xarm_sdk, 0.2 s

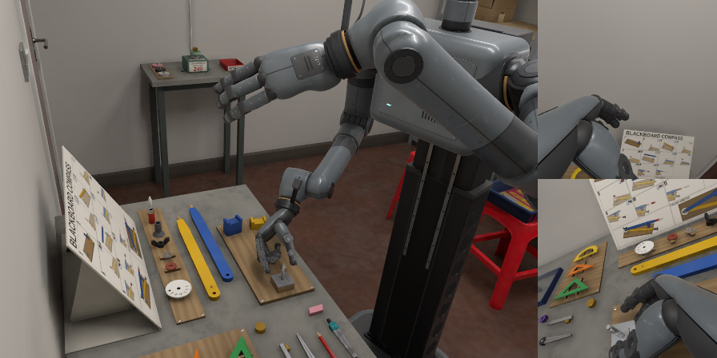R 433 -96 63, 27 81 -52, 82 -48 -32, 31, tips 16 17 126, 27 81 128, 6 48 96, -13 41 66. L 612 1 558, -10 -76 -64, -99 12 2, 96, tips 17 13 122, 29 -106 124, 6 -107 125, -18 -107 121. Camera 1057 527 791, -59 -64 -49, -76 65 6
right.set_servo_cartesian([432.7, -96.1, 63.2, -148.3, -52.0, 33.6])
right.set_gripper_position(275)
right.move_thumb(16.1, 16.6, 125.8)
right.move_index(26.5, 80.7, 128.2)
right.move_middle(5.6, 47.6, 96.1)
right.move_ring(-13.1, 40.6, 66.2)
left.set_servo_cartesian([611.9, 0.6, 558.0, 178.5, -50.5, -95.9])
left.set_gripper_position(850)
left.move_thumb(16.8, 12.6, 122.0)
left.move_index(29.1, -105.9, 123.5)
left.move_middle(5.6, -106.9, 124.6)
left.move_ring(-18.0, -107.0, 121.0)

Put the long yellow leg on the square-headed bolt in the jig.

right.set_servo_cartesian([432.7, -96.0, 63.2, -148.4, -52.0, 33.6])
right.set_gripper_position(850)
right.move_thumb(17.2, -12.8, 122.1)
right.move_index(28.9, 106.1, 123.8)
right.move_middle(5.6, 99.4, 125.2)
right.move_ring(-13.3, 40.6, 66.3)
left.set_servo_cartesian([612.0, 0.5, 558.0, 178.5, -50.5, -95.9])
